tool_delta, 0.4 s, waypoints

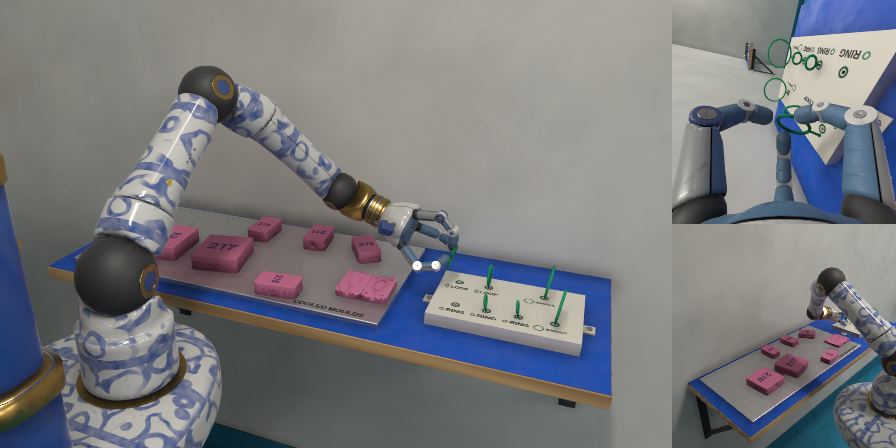R 219 497 1020, 84 30 -45, -14 92 36, 27, tips 0 -22 131, 19 10 132, -19 11 132. Base. Camera 584, 0 40 92, 100 0 0

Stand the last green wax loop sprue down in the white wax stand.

R498506518508498474498t500500501i498500500m502500500 B500500500
